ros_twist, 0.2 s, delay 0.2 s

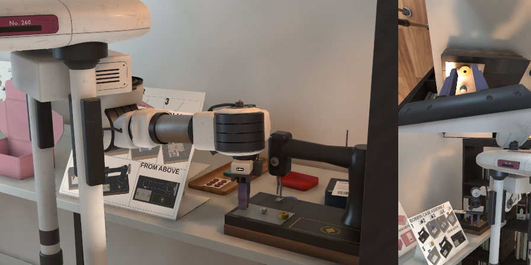R 563 -59 928, 1 0 -100, 73 68 0, 32. Base. Camera -306 -1258 1505, 50 82 -26, 85 -52 0

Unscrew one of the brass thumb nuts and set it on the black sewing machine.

twist: {linear: {x: 0.001, y: 0.000, z: -0.004}, angular: {x: 0.00, y: 0.00, z: -1.95}}
gripper: {position: 0.032}
cmd_vel: {linear: {x: 0.000, y: 0.000}, angular: {z: 0.00}}
